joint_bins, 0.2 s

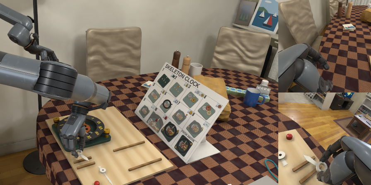R joints 69 76 -94 102 -90 96 23, 382 -332 56, 10 -18 -98, -93 -37 -3, 9, tips 16 29 124, 25 65 126, 6 44 69, -13 41 61. L joints 75 94 -83 131 -127 46 -65, 496 167 175, 18 -51 -84, -87 -48 10, 13, tips 16 -26 123, 25 -67 125, 6 -43 74, -13 -40 67. Torso joints 618. Base. Camera -12 -1092 736, 59 68 -44, 79 -61 11

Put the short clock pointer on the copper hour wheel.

139 129 121 139 119 130 114 0 128 128 128 128 128 128 128 128 128 128 128 128 128 128 128 128 128 128 128 36 128 128 128 128 128 128 128 128 128 128 128 128 128 128 128 128
